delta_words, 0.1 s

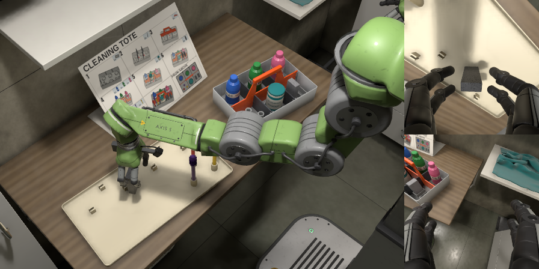R 572 945 1200, -64 67 39, 36 -18 91, 126, tips 18 -74 147, 18 74 147, -18 74 147, -18 -74 147. L -200 1100 688, 0 100 0, -20 0 -98, 57, tips 18 37 146, 18 -36 146, -18 -37 146, -18 37 146. Base. Camera 1204, 0 80 60, 100 1 0

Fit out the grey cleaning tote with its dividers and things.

R right 0 tipaway 0i500500500m500500500 L left 1 down 12 away 1 tipaway 0 open 1t500500500i500500500m500500500r500500500 B500500500
